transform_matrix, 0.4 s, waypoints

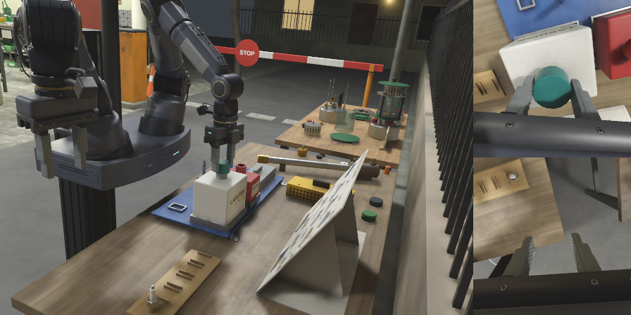R 351 -539 336, 0 0 -100, -17 -99 0, 48. L 403 -46 187, 0 0 -100, 32 95 0, 46. Base. Camera 849 -965 592, -38 86 -35, 90 43 7
right matrix: 0.985 -0.172 0.002 0.351 -0.172 -0.985 0.001 -0.539 0.002 -0.002 -1.000 0.336; gripper: 0.048
left matrix: -0.948 0.320 0.001 0.403 0.320 0.948 -0.001 -0.046 -0.001 -0.001 -1.000 0.187; gripper: 0.046
base: 0.000 0.000 0.000

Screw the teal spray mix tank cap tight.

right matrix: 0.985 -0.172 0.003 0.351 -0.172 -0.985 0.002 -0.540 0.002 -0.003 -1.000 0.336
left matrix: -0.948 0.320 0.000 0.403 0.320 0.948 0.000 -0.046 0.000 0.000 -1.000 0.187; gripper: 0.036
